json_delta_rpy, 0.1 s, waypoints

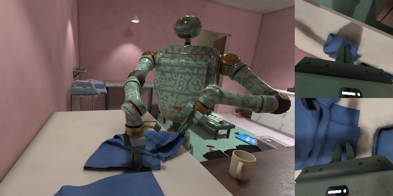R 582 -53 857, -6 7 -100, 74 67 1, 15. L 383 75 934, 15 -49 -86, 72 65 -25, 3. Base. Camera 1052 168 1227, -90 -37 -22, -39 92 7

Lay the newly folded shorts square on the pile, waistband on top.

{"right": {"position": {"x": 7.1, "y": -8.1, "z": -1.5}, "rotation": {"roll": -0.2, "pitch": -0.1, "yaw": 0.0}}, "left": {"position": {"x": 0.1, "y": -0.1, "z": 0.2}, "rotation": {"roll": 0.7, "pitch": 0.4, "yaw": -0.1}, "grip": 0.06}, "base": {"forward": -0.2, "left": 0.0, "turn_left": 0.0}}
